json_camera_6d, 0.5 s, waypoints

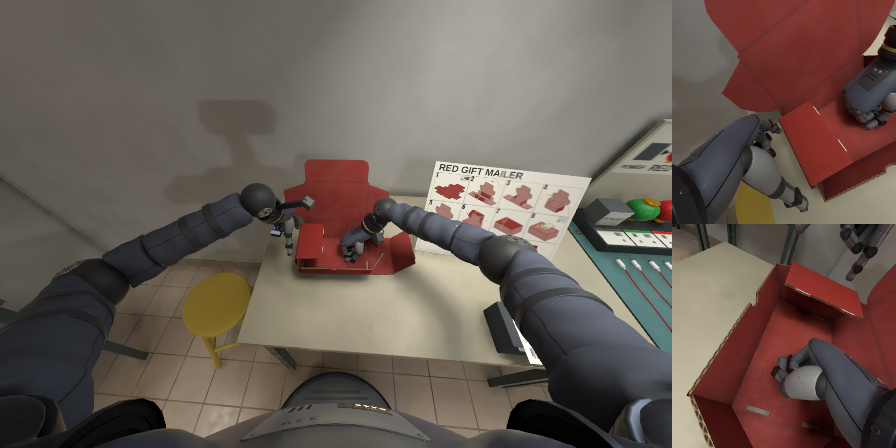R 59 125 772, 10 82 57, -98 -2 20, 0, tips 35 66 100, 20 43 63, 5 41 64, -10 37 58, -22 38 54. L -128 42 675, 10 80 59, -3 60 -80, 72, tips 15 13 123, 15 -105 124, 6 -43 74, -10 -41 66, -22 -39 60. Base. Head 0 50. Camera 1443, 0 -64 -77
{"right": {"position": [0.059, 0.125, 0.772], "rotation": [-0.176, 0.576, -0.798, -0.980, -0.024, 0.199], "gripper": 0.000, "thumb": [0.035, 0.066, 0.100], "index": [0.020, 0.043, 0.063], "middle": [0.005, 0.041, 0.064], "ring": [-0.010, 0.037, 0.058], "little": [-0.022, 0.038, 0.054]}, "left": {"position": [-0.128, 0.042, 0.675], "rotation": [0.994, -0.064, -0.085, -0.030, 0.597, -0.801], "gripper": 0.072, "thumb": [0.015, 0.013, 0.123], "index": [0.015, -0.105, 0.124], "middle": [0.006, -0.043, 0.074], "ring": [-0.010, -0.041, 0.066], "little": [-0.022, -0.039, 0.060]}, "base": [0.000, 0.000, 0.000], "head": [0.002, 0.874]}

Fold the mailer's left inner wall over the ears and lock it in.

{"right": {"position": [0.059, 0.140, 0.790], "rotation": [-0.179, 0.579, -0.796, -0.979, -0.024, 0.203], "gripper": 0.000, "thumb": [0.034, 0.065, 0.102], "index": [0.020, 0.042, 0.063], "middle": [0.005, 0.040, 0.064], "ring": [-0.010, 0.037, 0.059], "little": [-0.022, 0.037, 0.055]}, "left": {"position": [-0.088, 0.045, 0.659], "rotation": [0.999, 0.038, -0.013, -0.028, 0.453, -0.891], "gripper": 0.072, "thumb": [0.015, 0.013, 0.122], "index": [0.015, -0.105, 0.124], "middle": [0.006, -0.043, 0.074], "ring": [-0.010, -0.041, 0.066], "little": [-0.021, -0.039, 0.059]}, "base": [0.000, 0.000, 0.000], "head": [0.003, 0.872]}
